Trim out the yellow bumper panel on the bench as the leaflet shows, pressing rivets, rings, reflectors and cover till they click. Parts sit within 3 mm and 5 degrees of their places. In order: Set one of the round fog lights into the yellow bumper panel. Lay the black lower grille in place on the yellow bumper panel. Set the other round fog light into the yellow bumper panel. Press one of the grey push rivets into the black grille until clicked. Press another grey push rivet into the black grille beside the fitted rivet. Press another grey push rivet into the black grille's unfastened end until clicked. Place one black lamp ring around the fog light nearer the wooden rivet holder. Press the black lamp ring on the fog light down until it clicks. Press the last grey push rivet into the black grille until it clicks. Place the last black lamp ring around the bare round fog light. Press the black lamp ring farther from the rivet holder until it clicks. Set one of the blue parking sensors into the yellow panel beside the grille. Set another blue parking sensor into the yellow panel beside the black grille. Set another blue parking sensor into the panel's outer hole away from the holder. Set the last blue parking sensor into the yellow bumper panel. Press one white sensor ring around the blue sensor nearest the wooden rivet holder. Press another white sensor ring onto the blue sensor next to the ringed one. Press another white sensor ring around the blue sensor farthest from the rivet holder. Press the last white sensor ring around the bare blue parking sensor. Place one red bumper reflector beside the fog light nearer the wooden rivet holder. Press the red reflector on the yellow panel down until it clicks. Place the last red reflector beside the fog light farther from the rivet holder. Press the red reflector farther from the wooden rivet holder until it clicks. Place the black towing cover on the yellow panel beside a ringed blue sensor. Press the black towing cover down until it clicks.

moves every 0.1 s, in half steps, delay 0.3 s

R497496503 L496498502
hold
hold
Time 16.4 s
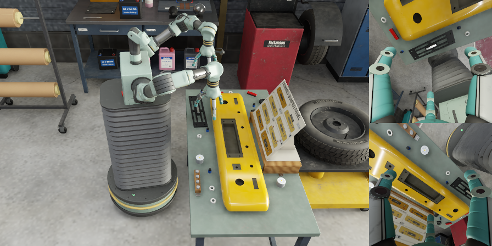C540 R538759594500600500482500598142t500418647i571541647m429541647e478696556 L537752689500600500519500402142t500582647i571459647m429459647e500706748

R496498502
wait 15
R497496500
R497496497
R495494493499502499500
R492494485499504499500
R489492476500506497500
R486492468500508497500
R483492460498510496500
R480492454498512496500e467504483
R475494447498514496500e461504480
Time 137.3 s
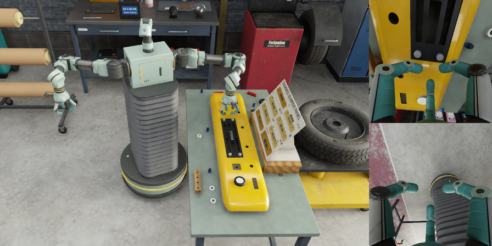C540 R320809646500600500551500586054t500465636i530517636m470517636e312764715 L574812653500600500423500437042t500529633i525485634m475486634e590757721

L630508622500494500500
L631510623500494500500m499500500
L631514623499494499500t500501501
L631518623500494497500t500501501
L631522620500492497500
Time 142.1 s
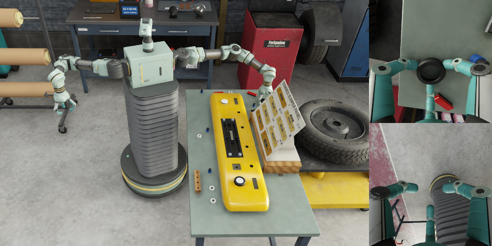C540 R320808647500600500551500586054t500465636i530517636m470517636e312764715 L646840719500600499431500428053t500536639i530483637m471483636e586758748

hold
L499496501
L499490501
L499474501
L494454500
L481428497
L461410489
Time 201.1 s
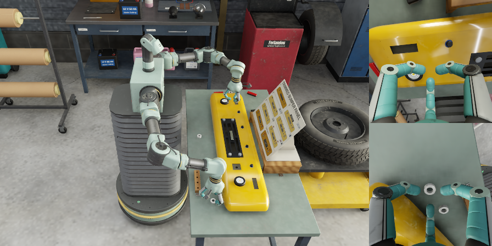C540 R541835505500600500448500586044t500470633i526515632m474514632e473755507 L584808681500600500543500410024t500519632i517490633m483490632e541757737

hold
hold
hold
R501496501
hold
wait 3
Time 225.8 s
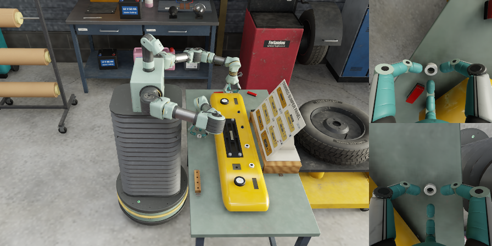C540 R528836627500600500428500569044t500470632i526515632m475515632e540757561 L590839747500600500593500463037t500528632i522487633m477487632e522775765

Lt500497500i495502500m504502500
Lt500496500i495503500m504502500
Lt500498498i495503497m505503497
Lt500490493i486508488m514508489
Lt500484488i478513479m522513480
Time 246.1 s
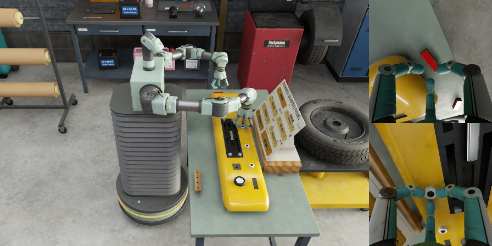C540 R594820631500600500428501569025t500479632i517511632m483510632e546747581 L567826743500600500498500600027t500521633i519489632m482490633e506775778

R446464437i502501501 Lt500496500i496503500m504503500
R452484445 Lt500496500i496502500m505502500
R469498463m499501500 Lt500496500i496502500m505502500
R482500481 Lt500495500i496502500
Lt500500499i499500500m501501499
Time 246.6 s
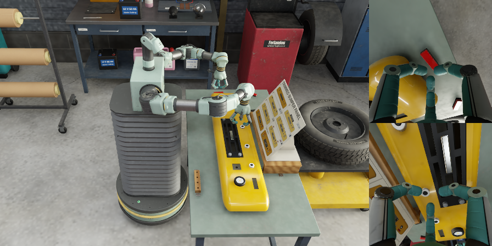C540 R587808623501600500428501569037t500473633i523513632m478513632e542738570 L567826743500600500498500600014t500515633i513493632m487493633e506775778

Lt500495497i493504496m507504495
Lt500498500i498501500m501501500
Lt500495497i494504496m506504496
R497498497 Lt500492495i490506492m511506492
Lt500500501i501500501m498499501
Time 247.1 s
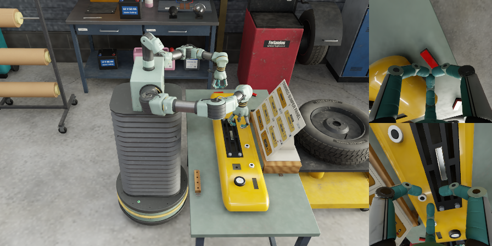C540 R584808619500600500428500569038t500473633i523514633m477514632e540737565 L567827743500600500498500600002t500510631i508495631m493496631e506775778

hold
hold
L500516500m499499501
L501536499
L504554498499500501500
L504558498
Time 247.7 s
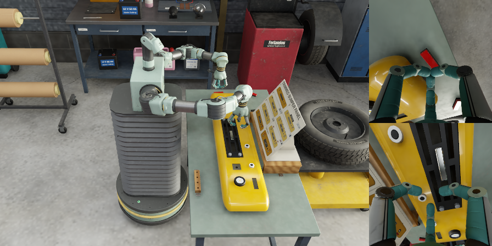C540 R584808619500600500428500569038t500473633i523514633m477514632e540737565 L567827743500600500498500600002t500509633i508496632m492496632e506775778

L504550498
L501536499
L502520507
L502508515
L502502524
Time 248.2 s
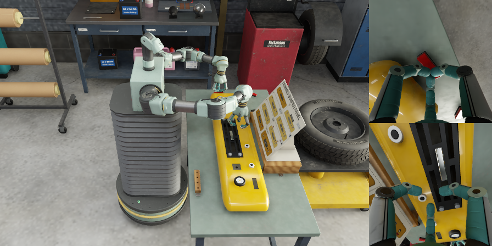C540 R584808619500600500428500569038t500473633i523514633m477514632e540737565 L568835743500600500498500600003t500509633i508496632m492495632e506779777

L503500527
L502498521t500501501i500499501
L502494513m499500501
L500484506
L497476500t500501501
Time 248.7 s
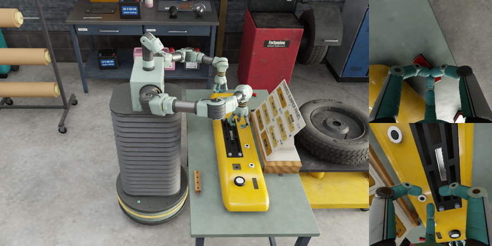C540 R584808619500600500428500569038t500473633i523514633m477514632e540737565 L569838746500600500498500600002t500509632i508496632m492495632e505780777

L499474499t500501500
hold
hold
Lt500499500
hold
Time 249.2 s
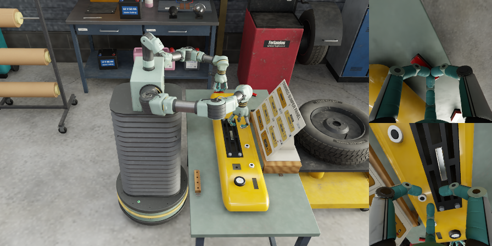C540 R584808619500600500428500569038t500473633i523514633m477514632e540737565 L569836748500600500498500600004t500510633i508495633m492495633e505779778

hold
L498494490500490500500t500508500i507496500m493496500
L499492486500480500500t500517500i515492500m486492500
L499492486500480500500t500522501i518490500m482489500
Lm486492500
hold
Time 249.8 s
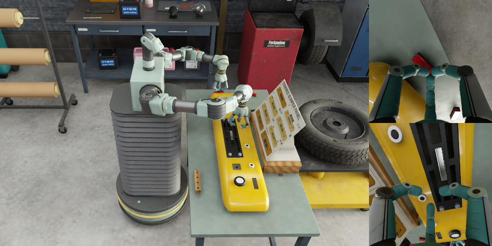C540 R584808619500600500428500569038t500473633i523514633m477514632e540737565 L569835747500600500496500600010t500513633i511493633m489494633e505778778

hold
Lt500500499
hold
hold
hold
hold
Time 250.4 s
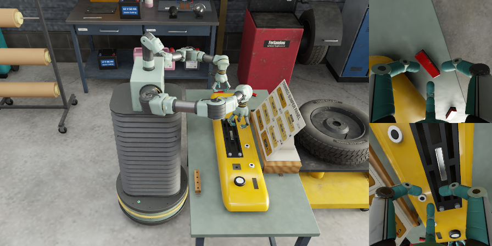C540 R584808619500600500428500569038t500473633i523514633m477514632e540737565 L569834746500600499488500599047t500532633i527484633m473484633e506779777

hold
Lt500496500i495503500m504503500
hold
Lm505503500
Lt500494500i495503500m505502500
Lt500494500i495503500m505502500
Li495503500m505502500
Lt500496500i495503500m504503500
Li495503500m504503500
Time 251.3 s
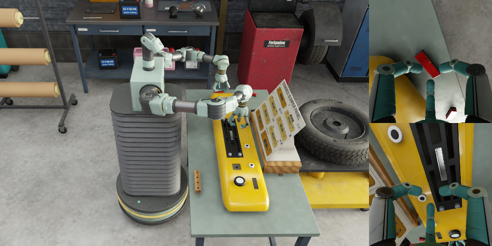C540 R584808619500600500428500569038t500473633i523514633m477514632e540737565 L569834746500600499488500599034t500526633i521488633m478488633e506779777

Lt500497500i495503500m504503500
Lt500496500i495503500m505503500
Lt500496499i495503499m505503499
Lt500495499i495503499m505503499
Lt500495500m505502500
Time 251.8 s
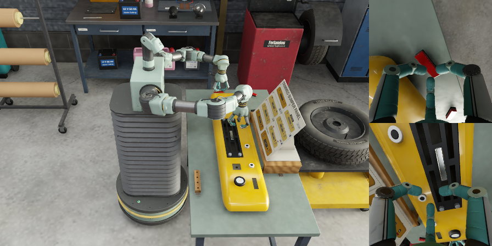C540 R584808619500600500428500569038t500473633i523514633m477514632e540737565 L569834746500600499488500599020t500520633i514492633m484491633e506779777

Lt500496500m504502500
Lt500496500
Lt500500499m501501500
Lt500496497i494504496m505503496
Lt500497500i500500501m500500501
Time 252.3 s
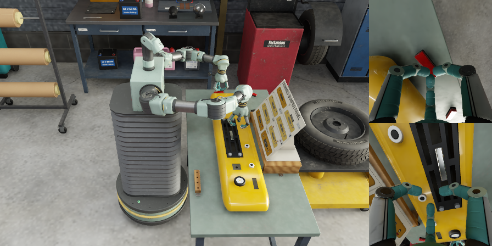C540 R584808619500600500428500569038t500473633i523514633m477514632e540737565 L569834746500600499488500599006t500513633i508495632m491495633e506779777

Lt500496499i496502497m504503497
Lt500494497i491505493m510505493
Lt500500501i501499501m499499501
Lm499498501
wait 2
L494502495501490499500
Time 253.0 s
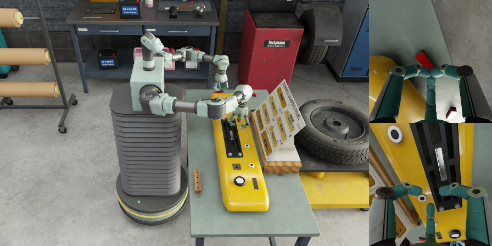C540 R584808619500600500428500569038t500473633i523514633m477514632e540737565 L569834746500600499488500599000t500509631i507497631m493498631e506779777

L491506495501482499500
L488510492501474499500
L488512492501472499500
L491516495501478499500
L494518497
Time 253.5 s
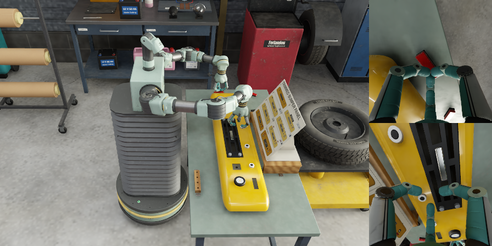C540 R584808619500600500428500569038t500473633i523514633m477514632e540737565 L569835745500600500483500599003t500510633i508495633m492495633e506779777

L497514503500494500500
L498506509
L496502513
L496502516
L498500511
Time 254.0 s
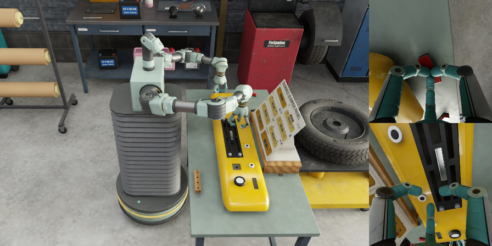C540 R584808619500600500428500569038t500473633i523514633m477514632e540737565 L568838745501600500472500596003t500510632i508495632m492495632e504782777

L498496509i501500501
L497486503
L497476500
L497474497i501500500
hold
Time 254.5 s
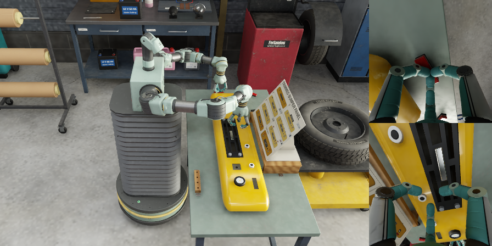C540 R584808619500600500428500569038t500473633i523514633m477514632e540737565 L568838747500600500472500596002t500509632i507495632m492495632e504781778

hold
hold
hold
hold
L501496493500506500500t500509500i507496500m492496500
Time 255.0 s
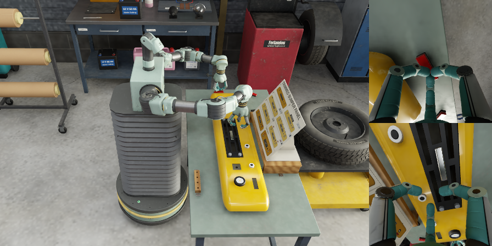C540 R584808619500600500428500569038t500473633i523514633m477514632e540737565 L568835747500600500472500596003t500509633i508495633m492495632e504780778

L501494487500514500500t500517500i514492500m485492500
L501492487t500521501i518489500m481490500
Li514492500
Lm492495500
L498496496
Lt500501499
Lt500500499
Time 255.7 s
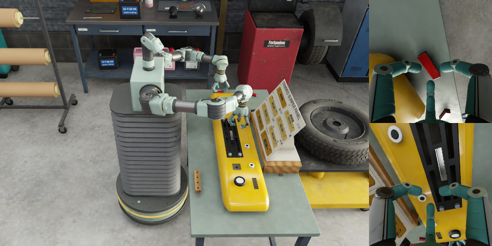C540 R584808619500600500428500569038t500473633i523514633m477514632e540737565 L568834746500600500478500598044t500530633i525485633m474486632e505779778

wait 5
Lt500496500i496502500m504502500
hold
Li496502500m504502500
Lt500494500i496503500m504503500
Li496503500m504503500
Lt500495500i496503500m504503500
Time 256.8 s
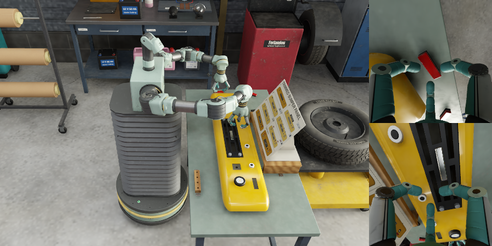C540 R584808619500600500428500569038t500473633i523514633m477514632e540737565 L568834746500600500478500598042t500529633i525485633m475485632e505779778

Lt500497500i496502500m504502500
Lt500497500i496502500m504502500
Lt500497500i496502500m504502500
Lt500497500i496502500m504502500
Lt500496500i496502500m504502500
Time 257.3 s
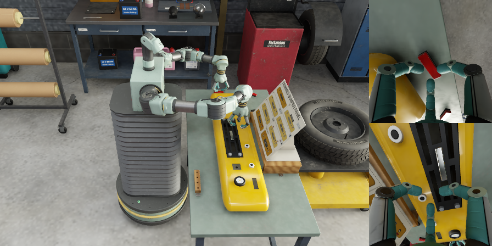C540 R584808619500600500428500569038t500473633i523514633m477514632e540737565 L568834746500600500478500598029t500523633i520489633m480489632e505779778

Lt500496500i496502500m504502500
Lt500496500i496502500m504502500
Lt500496500i496503500m504503500
Lt500496500i496503500m504503500
Lt500495500i496502500m504502500
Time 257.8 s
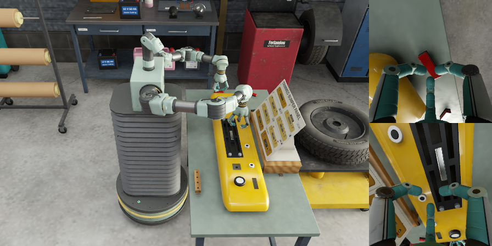C540 R584808619500600500428500569038t500473633i523514633m477514632e540737565 L568834746500600500478500598018t500518633i514492633m486492633e505779778

Lt500498500i499500500m501500500
Lt500496497i493503496m506503496
Lt500498500i499500500m501501500
Lt500496497i494504496m506504496
Lt500493495i490506492m510506492
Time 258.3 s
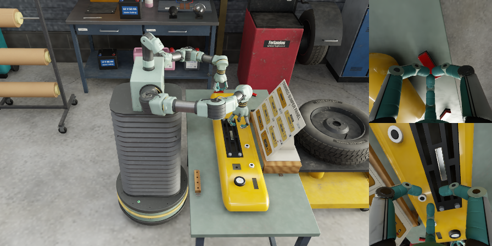C540 R584808619500600500428500569038t500473633i523514633m477514632e540737565 L568834746500600500478500598006t500511633i509495633m491495633e505779778

Lt500500501i501499501m499499501
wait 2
L496506499500494500500
L496514499500488500500
L496522499
L497522500
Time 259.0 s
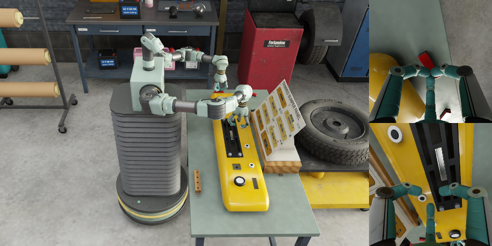C540 R584808619500600500428500569038t500473633i523514633m477514632e540737565 L568834746500600500478500598003t500509633i508495632m492495632e505779778

L497516503
L498508509
L498502511
L498502514
L498500511
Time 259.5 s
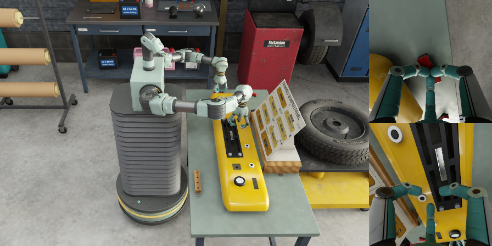C540 R584808619500600500428500569038t500473633i523514633m477514632e540737565 L568838746500600500473500596003t500509632i508495632m492495632e504781777

L496496507t500501501
L497486503i501501501
L497476500
L496474499
hold
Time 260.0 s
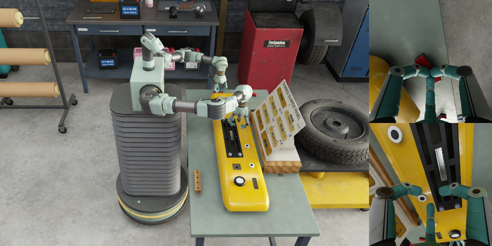C540 R584808619500600500428500569038t500473633i523514633m477514632e540737565 L568838748500600500473500596002t500509632i508495632m492495632e504781778

hold
hold
L499496499
hold
hold
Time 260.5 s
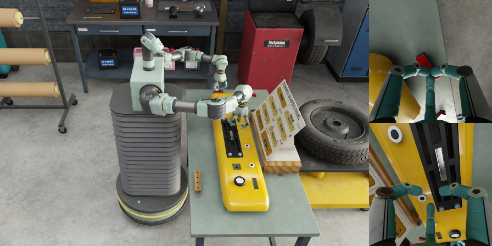C540 R584808619500600500428500569038t500473633i523514633m477514632e540737565 L568835748500600500473500596003t500509633i509496633m492495632e504779779

hold
L500496492500502500500t500508499i507495499m493496500
L501494487500506500500t500516500i514491499m486492500
L502494486t500521500i518489500m481490500
L501494490
Lm491495500
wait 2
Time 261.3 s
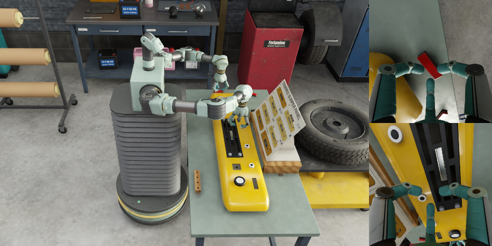C540 R584808619500600500428500569038t500473633i523514633m477514632e540737565 L568835747500600500475500597035t500527633i522487632m478488632e504779778

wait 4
L497514494501490499500t500496500i495503500m504502500
L497530492501482499500
L495536490501480499500m504502500
L497528492t500494499i495503499m504502500
L498514496t500494500i495503500m504502501
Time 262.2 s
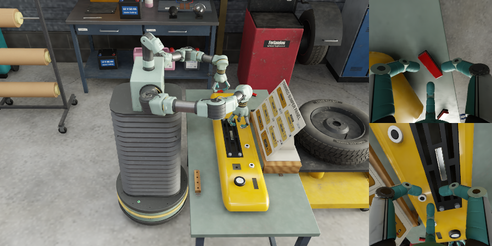C540 R584808619500600500428500569038t500473633i523514633m477514632e540737565 L568835747500600500475500597047t500531633i527485633m473484632e505779778

Lm504502500
Lt500500501i496502500m504503500
Lt500503500i501500500m505503500
hold
Lm505503499
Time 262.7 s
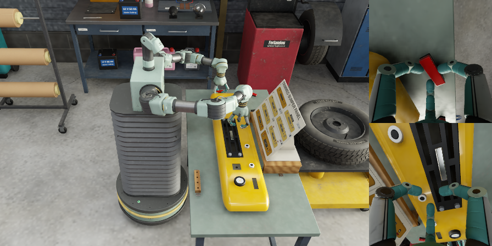C540 R584808619500600500428500569038t500473633i523514633m477514632e540737565 L568840746501600500467500594032t500524633i520489633m479487633e504783777

Lm505503500
Lm505503500
Lt500496499i497501499m502501499
Lt500494498i495503497m502502497
hold
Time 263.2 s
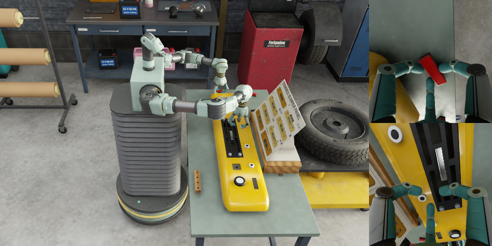C540 R584808619500600500428500569038t500473633i523514633m477514632e540737565 L568840746501600500467500594030t500527633i520489633m484490633e504783777

Li496503498m503503497
Li497502499m503504498
hold
hold
L497492497
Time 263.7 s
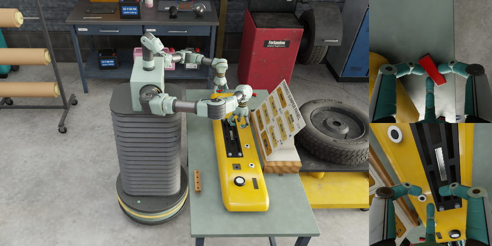C540 R584808619500600500428500569038t500473633i523514633m477514632e540737565 L568840746501600500467500594026t500525632i517490632m486490632e504783777

L497486497
L497470497
L500450497500502500500
L504424493500508500500
L509402484500516500500
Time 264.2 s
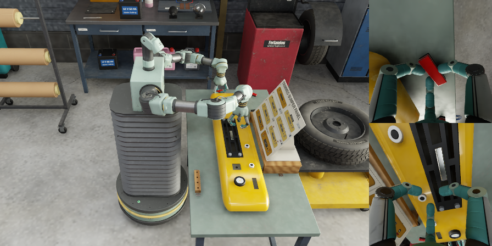C540 R584808619500600500428500569038t500473633i523514633m477514632e540737565 L568840746501600500467500594025t500524632i516489632m486491632e504783777

L523382466500534500500
L537372447500552500500
L552384431500570500500
L560404422501580501500i499503500m502505498
L563434417501586501500
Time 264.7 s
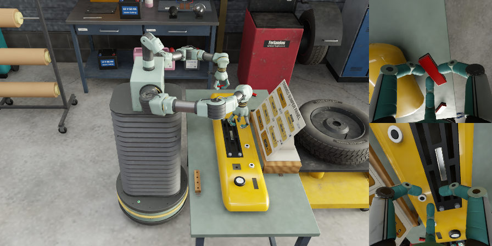C540 R584808619500600500428500569038t500473633i523514633m477514632e540737565 L570827744501600500473500596025t500524633i516489632m486491632e507776777

L562456421500584500500
L552480431500574500500
L542494446500558500500
L525502464500538500500
hold
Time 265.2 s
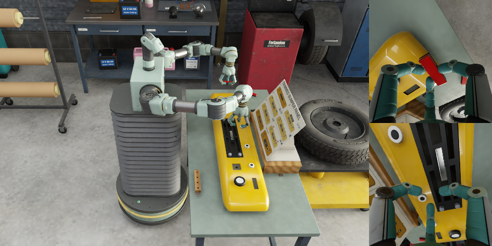C540 R584808619500600500428500569038t500473633i523514633m477514632e540737565 L581810730500600500522500598025t500525633i517490633m486491632e522763767

L504500493500508497500
hold
hold
hold
B500499500
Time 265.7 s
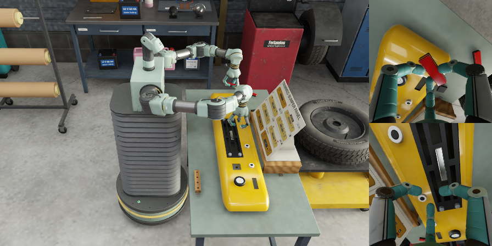C540 R584808619500600500428500569038t500473633i523514633m477514632e540737565 L587810723500600500547500588025t500525633i517490633m486491632e527761761

B501495497
B502487492
B503476484
Lt500495498i500503499 B503466477
B504456470
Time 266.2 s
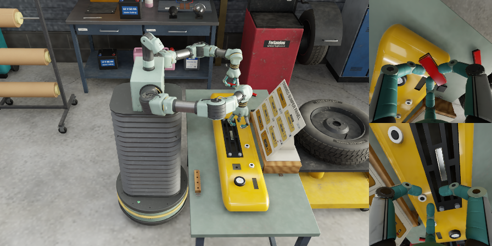C540 R584808619500600499428500570038t500473633i523514633m477514632e540737564 L587810723501600500547500588025t500525633i517490633m486491632e527761761

B505448465
B506441460
B506435456
B505430453
B505427451
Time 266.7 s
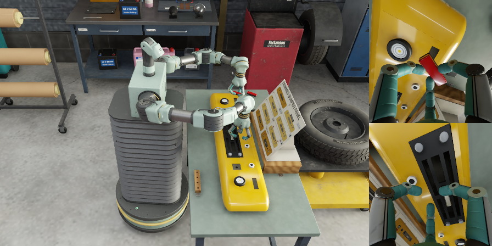C540 R583808589500600500434500575038t500473633i523514633m477514632e534737539 L594810693501600500554499584025t500525633i517490633m486491632e538761735

B505425449
B506425448
B506426449
B506429452
B506433455
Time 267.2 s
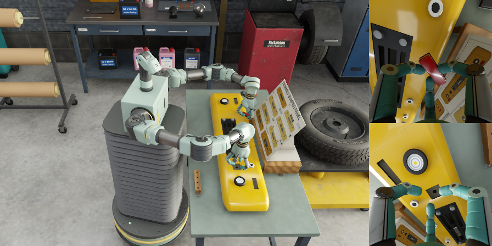C540 R573808533500600500447500585038t500473633i523514633m477514632e516737491 L600810634501600500567499574025t500525633i517490633m486491632e552761685

B505439458
B505445462
B504453468
B504462475
R500496506500500500500 L500498506 B503472481
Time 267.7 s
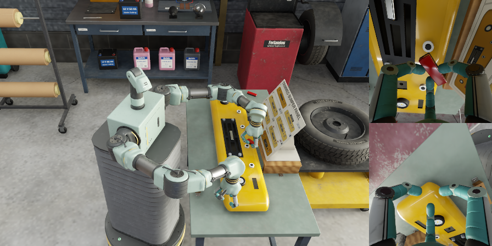C540 R553809479500600500462500592038t500473633i523514633m477514632e491737447 L597810573501600500578499562025t500525633i517490633m486491632e558761633

B502482488
B501492494
hold
hold
R499498501
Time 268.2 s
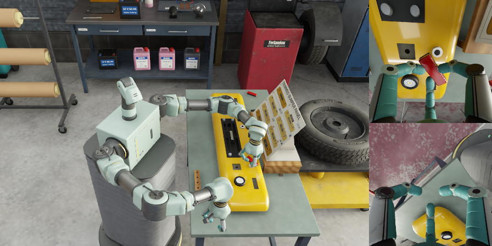C540 R540808453500600500470500595038t500473633i523514633m477514632e476737427 L592809543501600500583499555025t500525633i517490633m486491632e558761606

hold
hold
hold
hold
hold
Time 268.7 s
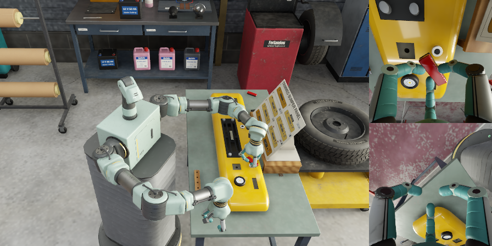C540 R540808453500600500470500595038t500473633i523514633m477514632e475737426 L592810543501600500583499555025t500525633i517490633m486491632e558761605

L499492486500512500500
L501486466500526500500
L504486433500548500500
L506494411500564500500
L507510398500572500500
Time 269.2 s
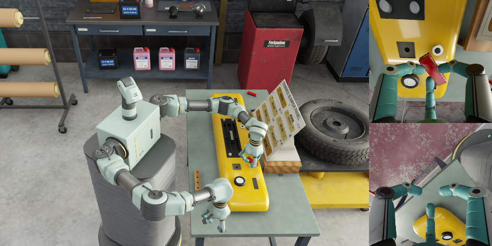C540 R540808453500600500470500595038t500473633i523514633m477514632e475737426 L592810543501600500584499554025t500525633i517490633m486491632e558761604

L507524401500572500500
L505536423500556500500
L503540449500540500500
L500532473
hold
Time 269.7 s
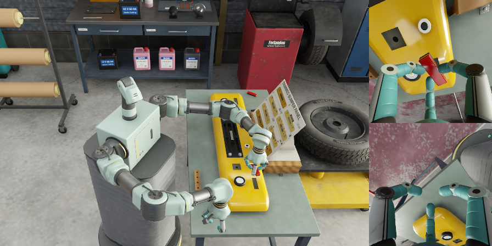C540 R540808452500600500470500595038t500473633i523514633m477514632e475737426 L594810528500600500598500520025t500525633i517490633m486491632e559758589

hold
hold
L497496500499500499500
hold
hold
